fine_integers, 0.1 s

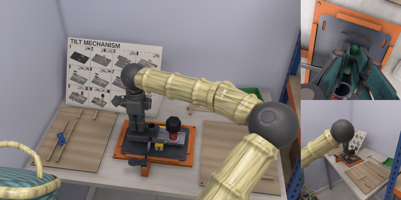R 670 -135 86, -1 1 -100, 100 -8 -1, 15. Camera -174 -304 967, 74 10 -66, 10 -99 -4
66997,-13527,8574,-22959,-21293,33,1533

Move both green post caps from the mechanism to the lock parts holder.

67976,-11509,9547,-22965,-21297,20,49
